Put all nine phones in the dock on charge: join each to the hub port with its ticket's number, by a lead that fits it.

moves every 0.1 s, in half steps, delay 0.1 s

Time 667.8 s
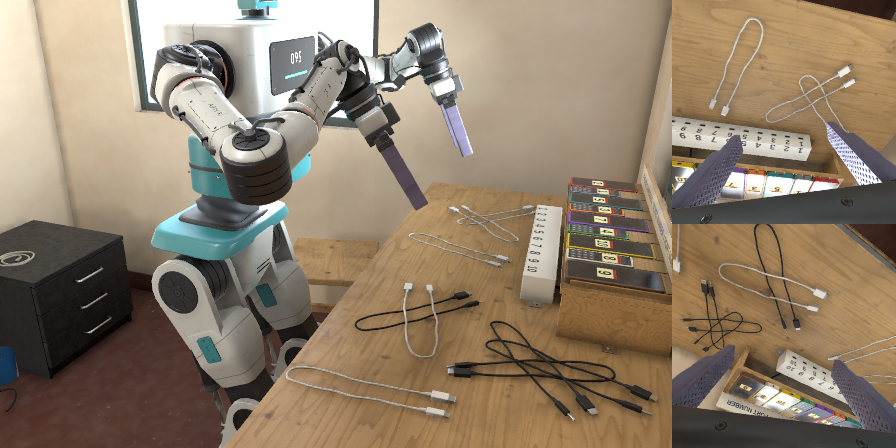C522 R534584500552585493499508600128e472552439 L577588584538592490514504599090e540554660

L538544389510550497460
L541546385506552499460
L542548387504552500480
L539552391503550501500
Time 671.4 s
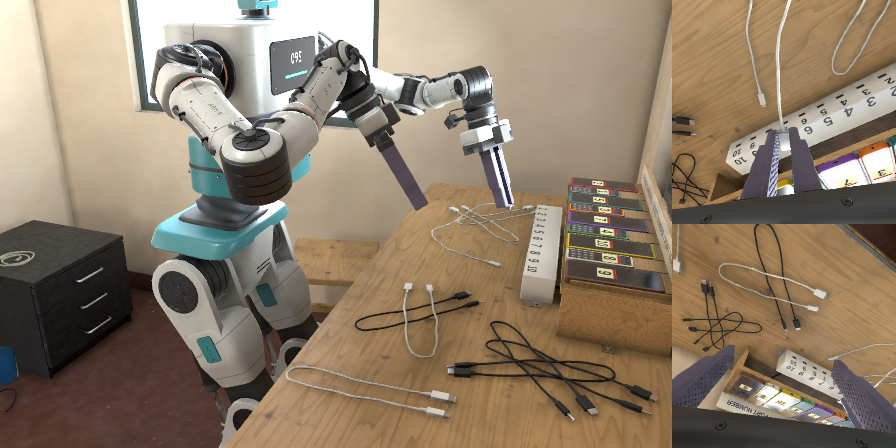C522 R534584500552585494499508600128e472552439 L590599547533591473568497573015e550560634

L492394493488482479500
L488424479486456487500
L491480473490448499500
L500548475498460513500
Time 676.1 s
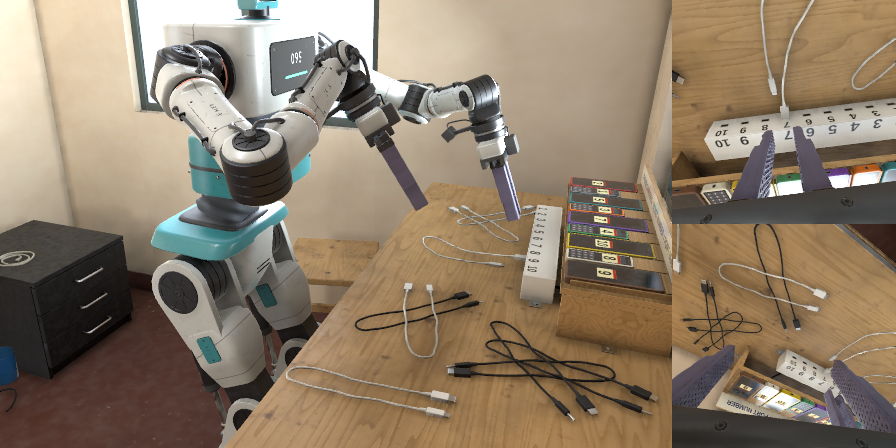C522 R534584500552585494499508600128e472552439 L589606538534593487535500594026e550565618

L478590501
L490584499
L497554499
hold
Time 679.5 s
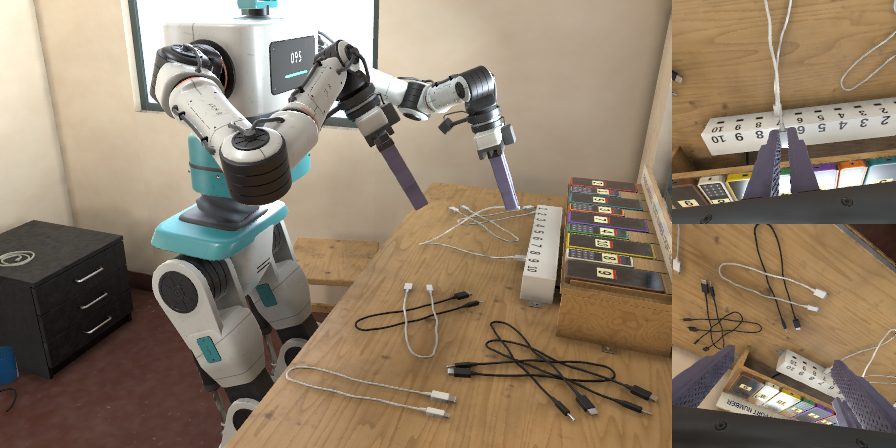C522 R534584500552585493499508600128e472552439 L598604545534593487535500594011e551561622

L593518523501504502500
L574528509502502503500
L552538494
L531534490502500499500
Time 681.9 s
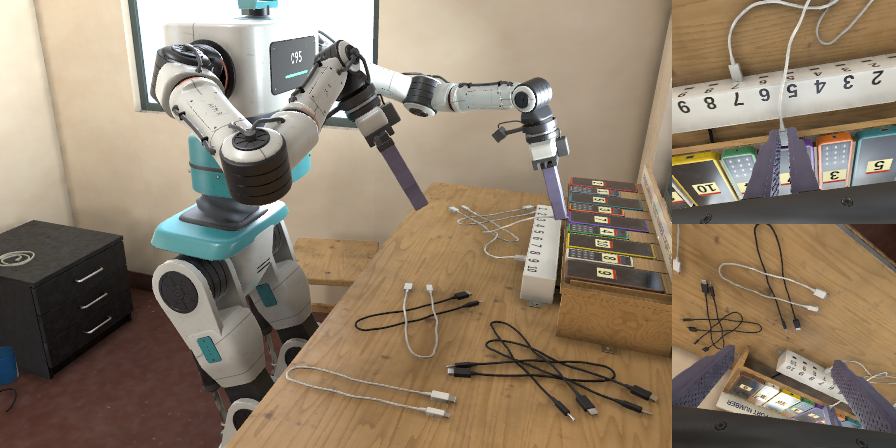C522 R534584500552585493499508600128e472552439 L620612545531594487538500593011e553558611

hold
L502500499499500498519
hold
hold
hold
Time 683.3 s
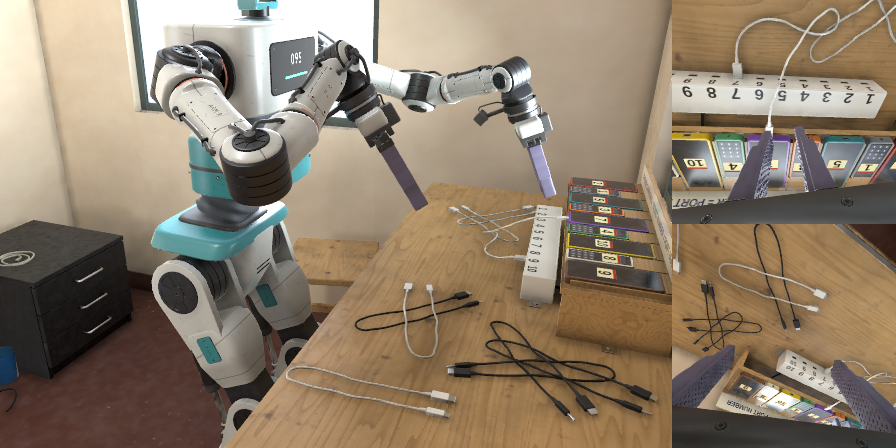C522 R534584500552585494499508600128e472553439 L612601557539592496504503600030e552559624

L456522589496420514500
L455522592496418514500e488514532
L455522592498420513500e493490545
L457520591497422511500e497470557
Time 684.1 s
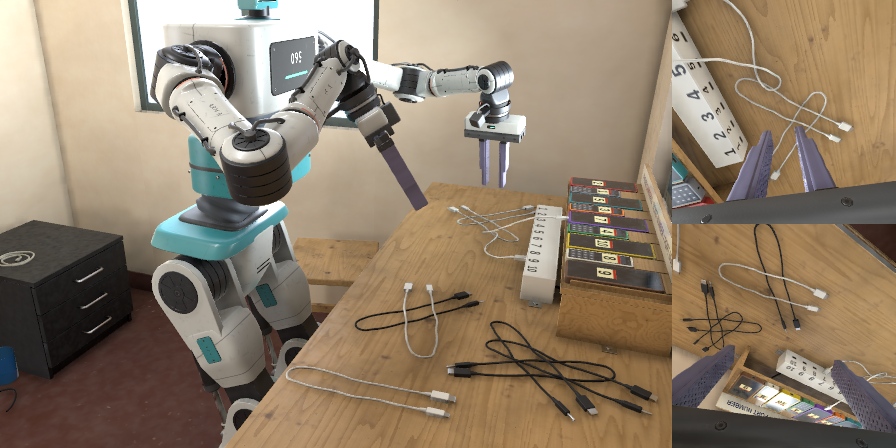C522 R534584500552585494499508600128e472552439 L593609596510597521408501540030e547553648

L458518588494420501500e461498570
L458524588494422501500e455498571
L458530588494422501500e449492572
L466542570496438500500e454494558
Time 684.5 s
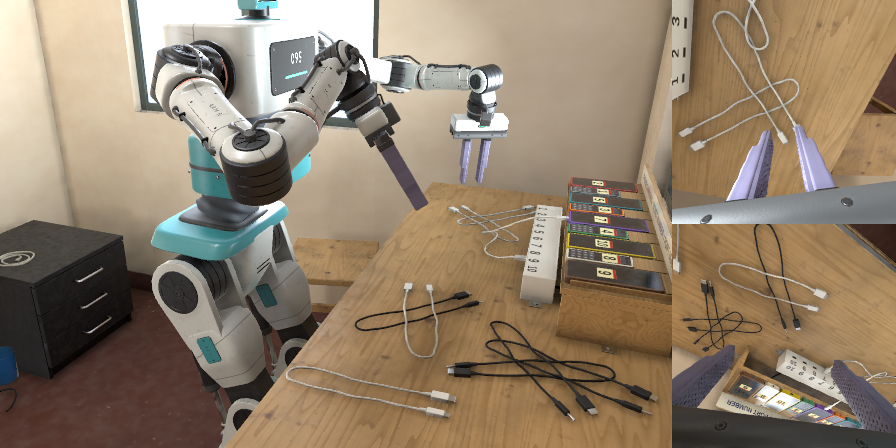C522 R534584500552585494499508600128e472552439 L583614615497598518402500481030e537551664

L481554536498466501500
L495548512500488500500
L499524503
hold
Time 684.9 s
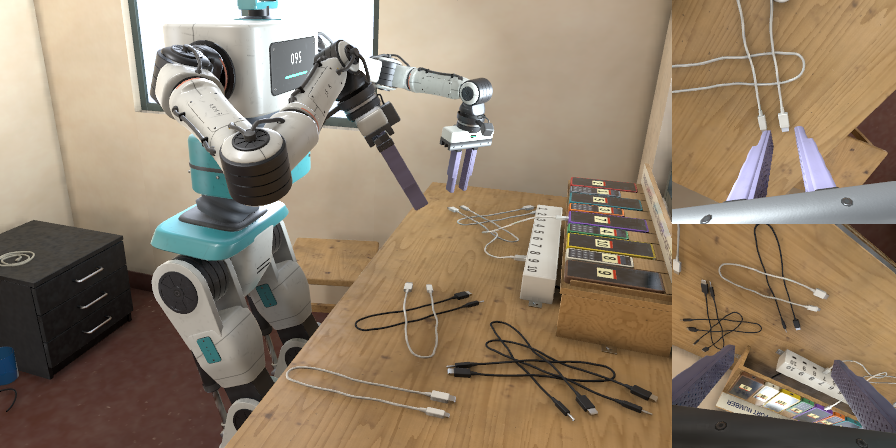C522 R534584500552585494499508600128e472552439 L580624623493598516409500459030e534552667

hold
hold
L500532500
L498562501500502500500
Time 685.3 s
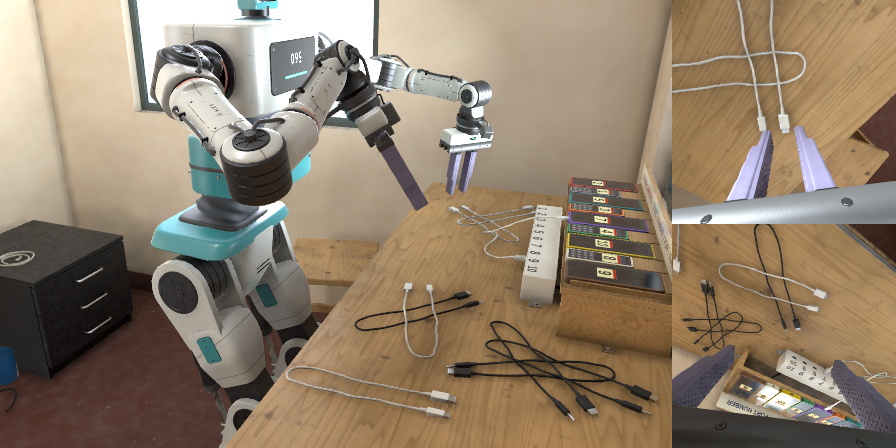C522 R534584500552585494499508600128e472552439 L580624623493599516409500459030e534553667

L498564501
L500546500
L499526498
hold
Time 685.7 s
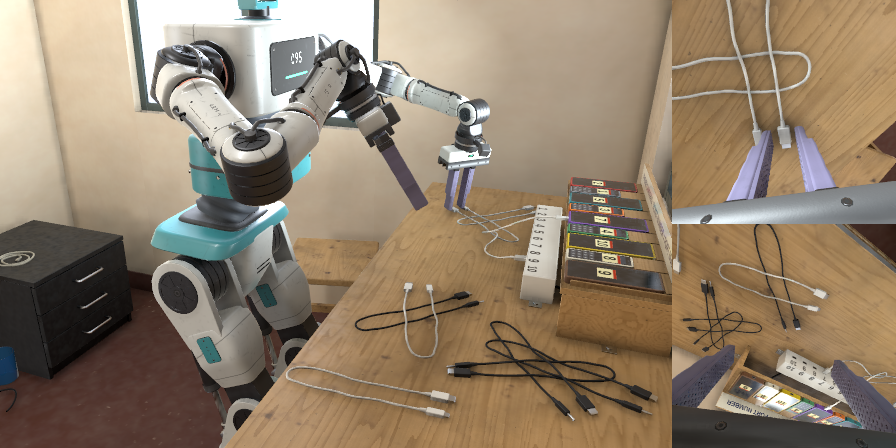C522 R534584500552585494499508600128e472552439 L579637623493598516409500459030e533557666

hold
hold
L500500500500500500470
hold
hold
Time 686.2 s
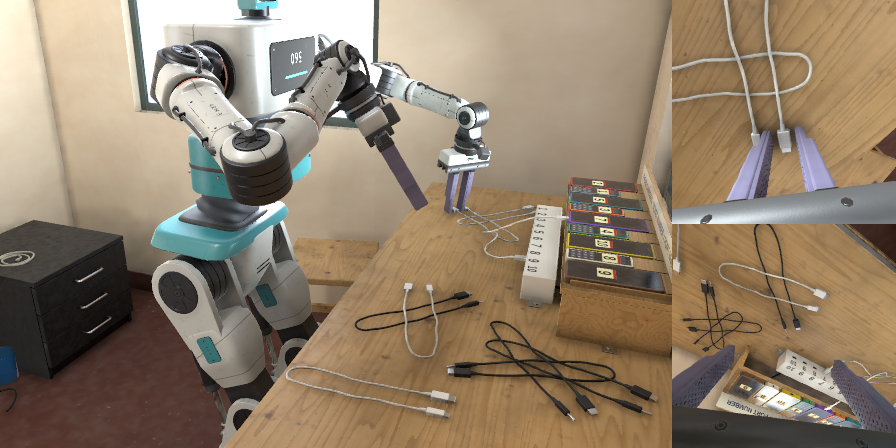C522 R534584500552585494499508600128e472552439 L579637623493598516409500459020e533557666

hold
hold
hold
L500482500
L502448499
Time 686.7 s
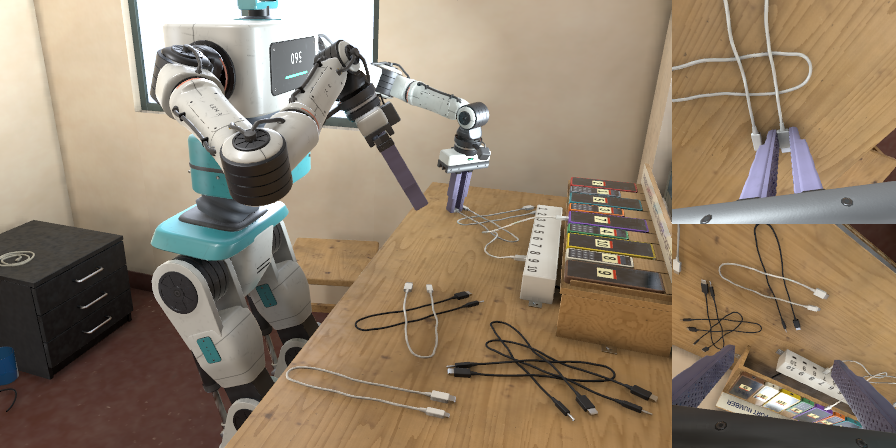C522 R534584500552585493499508600128e472552439 L579636623493598516409500460015e533556666

L501414497
L502388495
L502378495498500497500
L503374496497500490500e499456514
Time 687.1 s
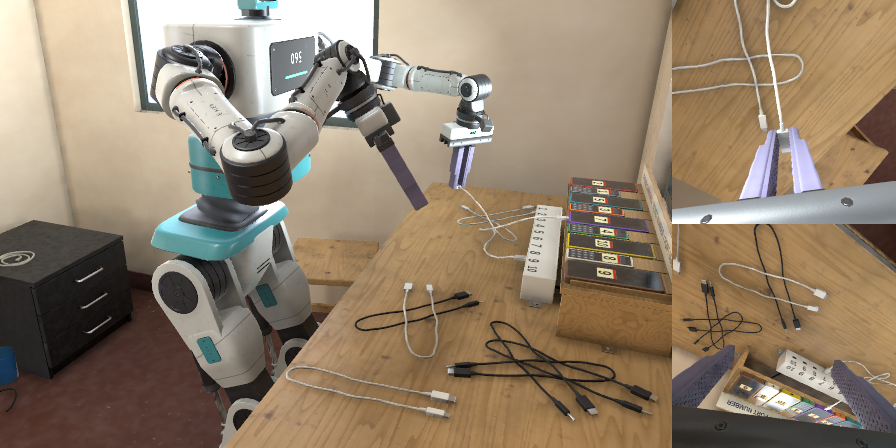C522 R534584500552585493499508600128e472552439 L580613622495599515408501460015e534550668

L502374495493502483500
L504374491492506477500
L506392478493522476500
L511418455502548478500
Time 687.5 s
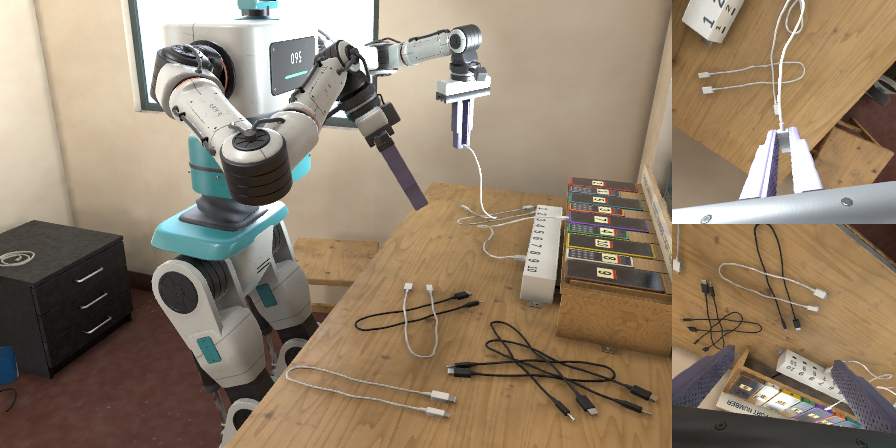C522 R534584500552585493499508600128e472552439 L581587619512599509407514467015e532542672

L517450436509568483500
L519478427514578488500
L516496427517580490500e535500460
L517502428518580492500e531488464
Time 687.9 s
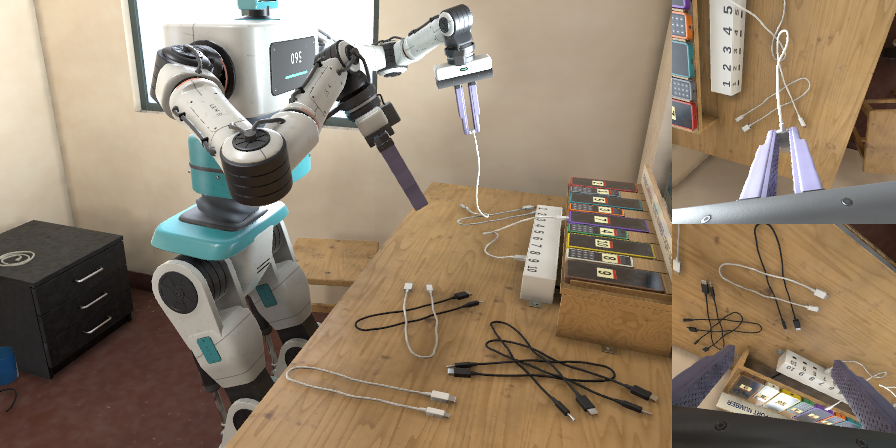C522 R534584500552585493499508600128e472552439 L584580604527596508406524522015e539542664

L517502428518582492500e528490464
L517500428518582492500e524500466
L517500428518580492500e523502464
L517500428518580492500e522498462
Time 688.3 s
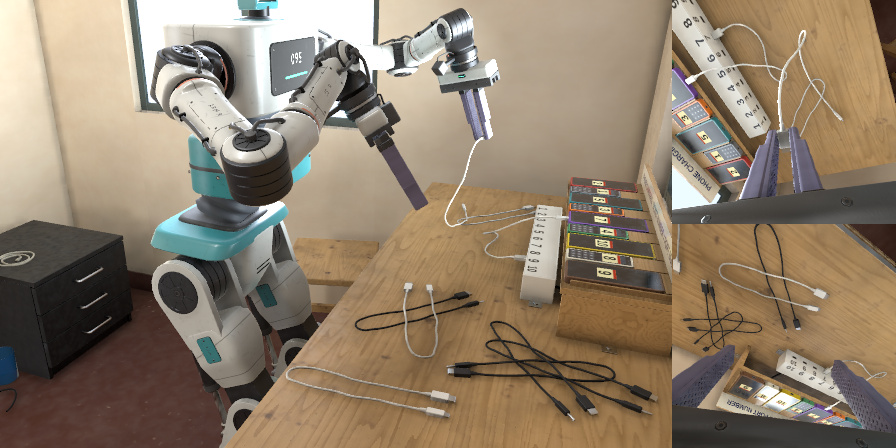C522 R534584500552585493499508600128e472552439 L588580589536593502438522576015e545541656

L517500428518582492500e519496469
L517500428518582492500
L517502428518580492500
L517508428519580494500
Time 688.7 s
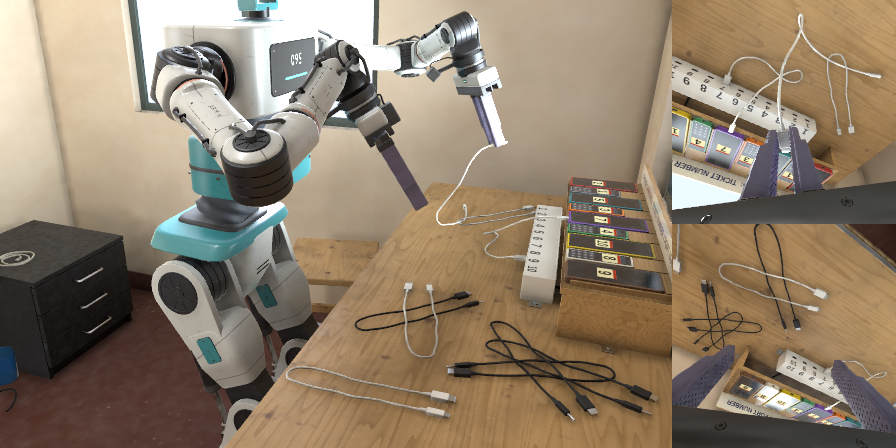C522 R534584500552585493499508600128e472553439 L592580573539592492495510599015e549540648

L519534436517572502500
L520574450517556514500
L520608466514534522500
L517622481512514525500
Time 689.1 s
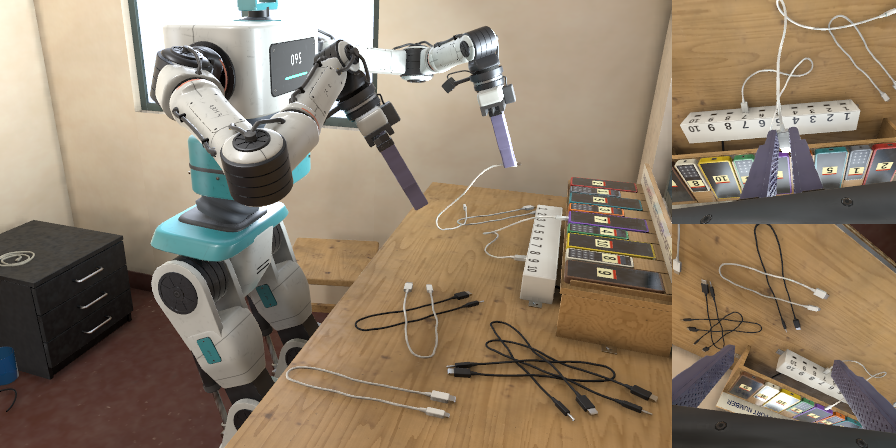C522 R534584500552585493499508600128e472553439 L596595562527596490536500593015e553545638

L514624492510504522500
L511620496504500511500
L510606494
L510584490
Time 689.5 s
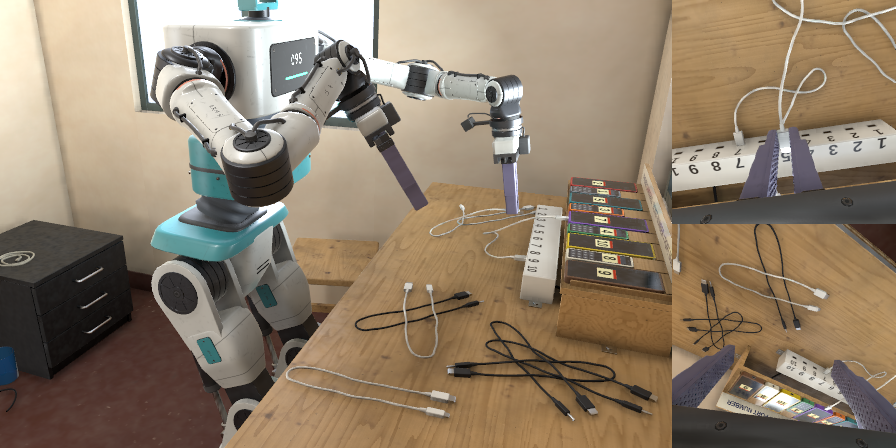C522 R534584500552585493499508600128e472553439 L599620560516598493538500593015e553555630

L509566488500500500500
L507556492
L505540497
hold
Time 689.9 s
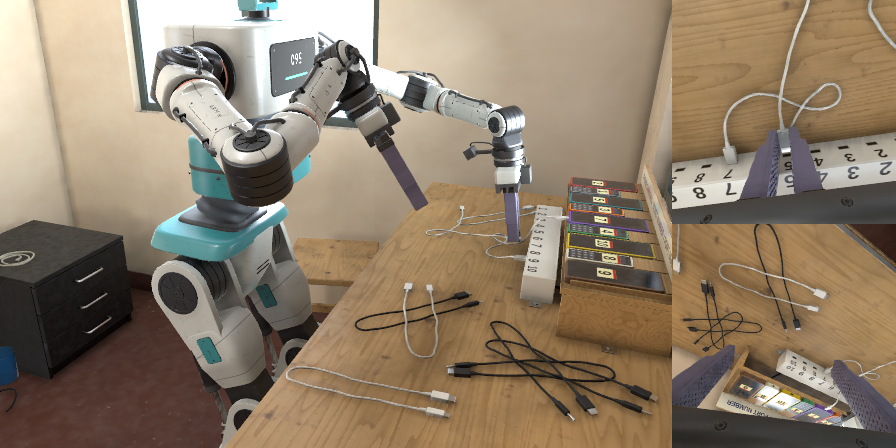C522 R534584500552585493499508600128e472553439 L601632558516599493538500593015e552560627

hold
hold
L500500500
L505500497
L512500493500498500500
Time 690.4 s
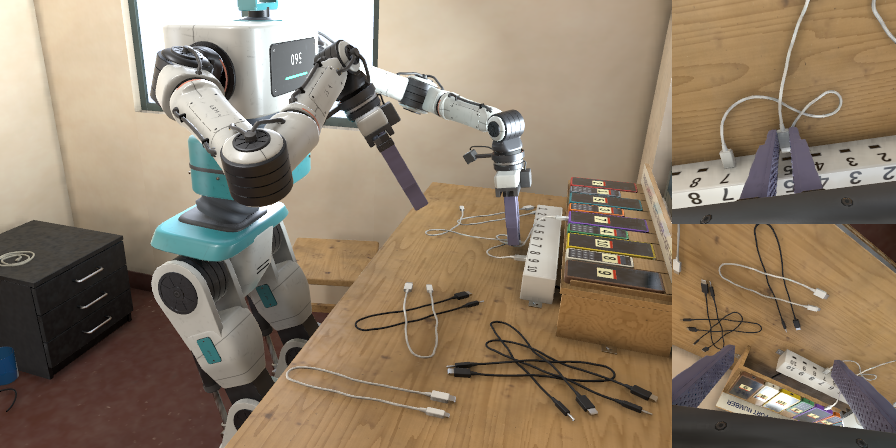C522 R534584500552585493499508600128e472553439 L601633558516598493538500593015e552560626

L516498491
L516498491
L517500493
L518500492499500498500
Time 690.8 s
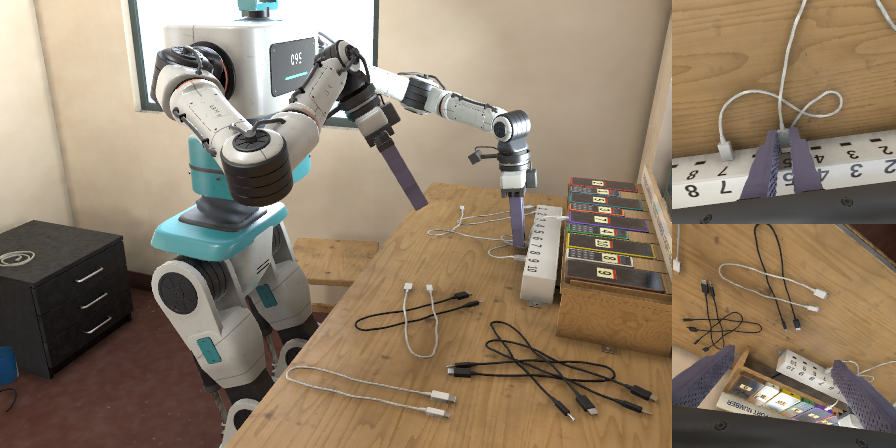C522 R534584500552585493499508600128e472553439 L604632556515599494537500593015e552560623

L523500492499500494500
L528500489498500492500
L528500489
L525500491496500493500
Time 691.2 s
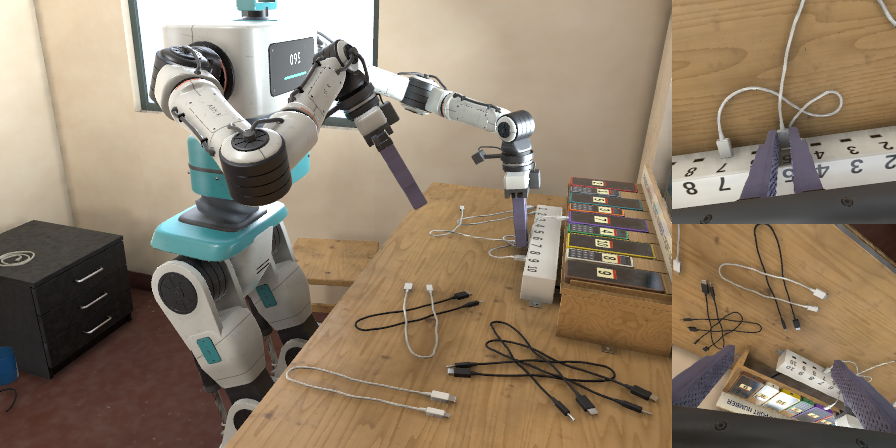C522 R534584500553585493499508600128e472553439 L605633556515599495537499593015e552559620

L515500494496500493500
L506500499498500497500
L500500500
L500500500
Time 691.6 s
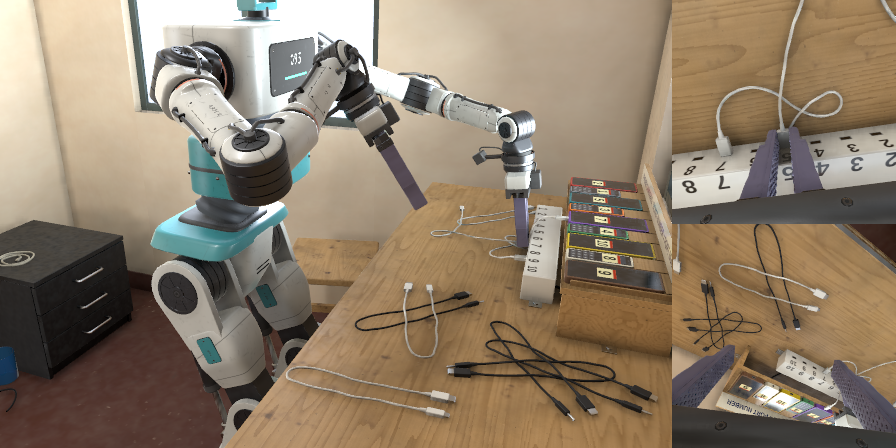C522 R534584500552585493499508600128e472553439 L605633556516599494538499593015e552560621

L500500500
hold
hold
L500500500498500501511
hold
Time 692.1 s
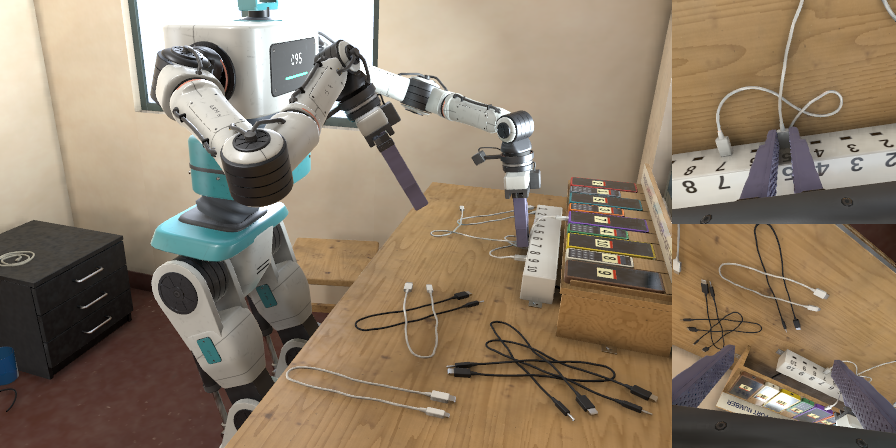C522 R534584500552585493499508600128e472553439 L605633556516598494538500593015e552560622

hold
hold
hold
hold
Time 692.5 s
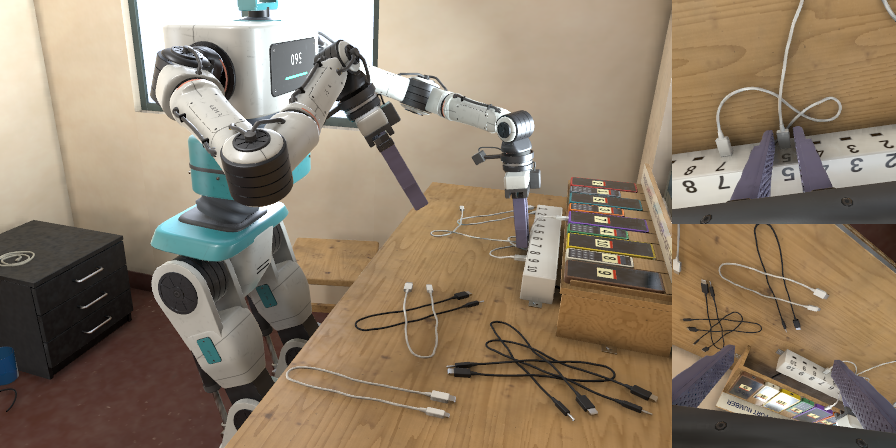C522 R534584500552585493499508600128e472553439 L605633556516598493538500593026e552560622

L498480501e505484502
L494446501
L491412505500496500500
L488390511500492500500
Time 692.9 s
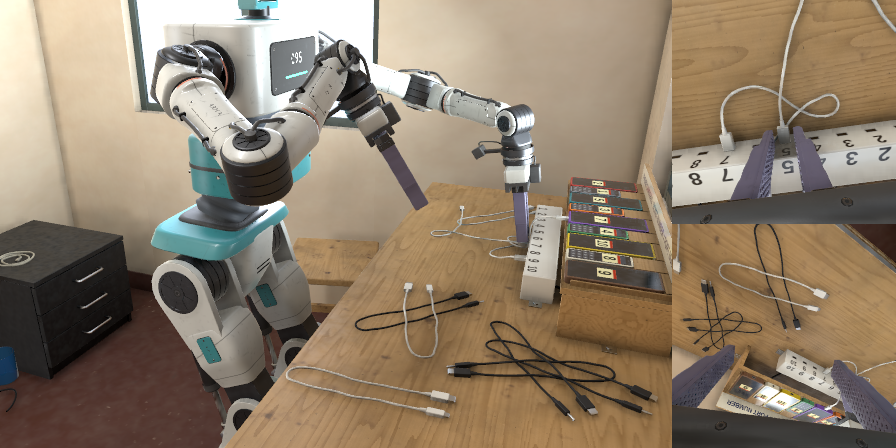C522 R534584500552585494499508600128e472552439 L604625556516598493537500593026e553555625

L485398531500474500500
L481430559499446498500
L481468580499426498500e489490559
L480498587498418501500e486498553
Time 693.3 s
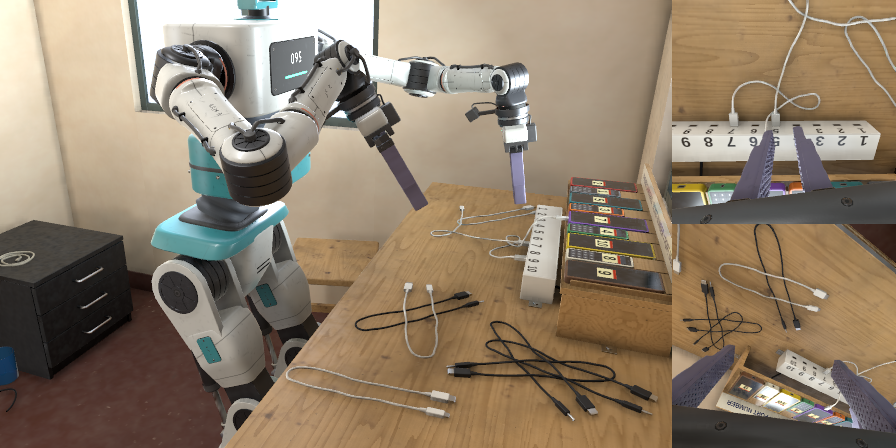C522 R534584500552585494499508600128e472552439 L601606565519598498509501600026e553550635

L481512589500414504500e484506546
L483516588500414504500e484508541
L483516588502414503500e482506542
L483516588501414502500
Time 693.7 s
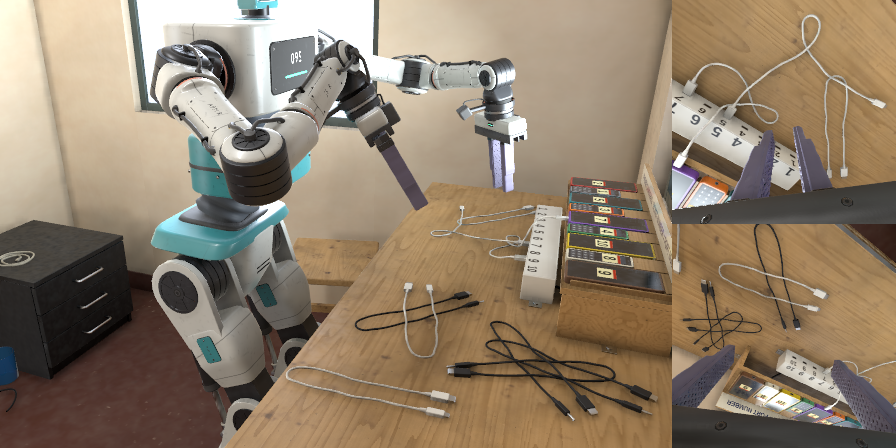C522 R534584500552585494499508600128e472552439 L597608585516598509448501585026e549551645

L482514586501414502500
L482516586501414502500
L483514588500414500500
L483514588500414500500
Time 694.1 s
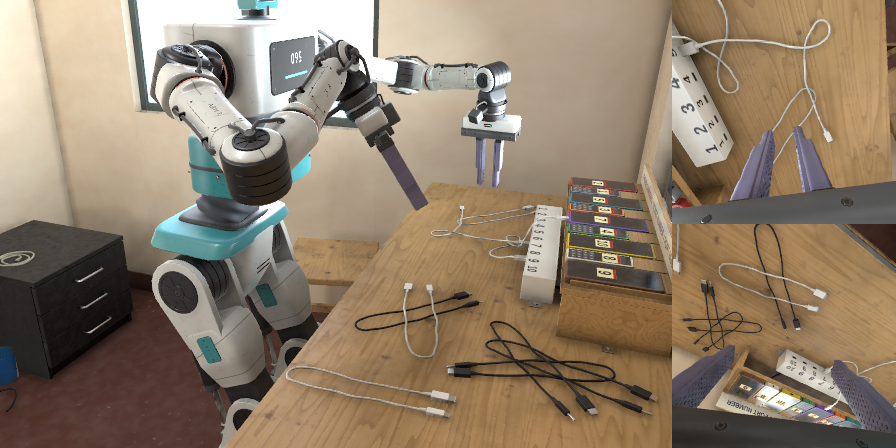C522 R534584500552585494499508600128e472552439 L593611604506598516407500536026e544552654

L482516586500416500500
L482522586500416500500e467492548
L486536570500432500500e476494534
L491554542501460502500
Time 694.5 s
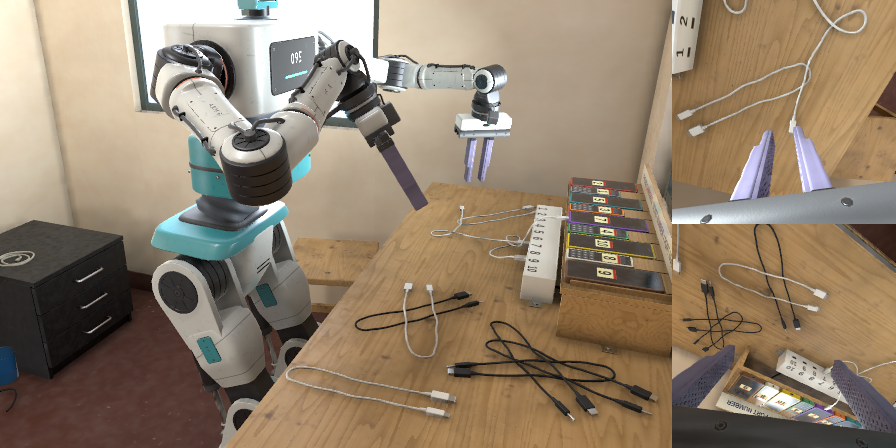C522 R534584500552585494499508600128e472552439 L589616623496599517404500474026e537551664

L498550517500482500500
L500526504
hold
hold
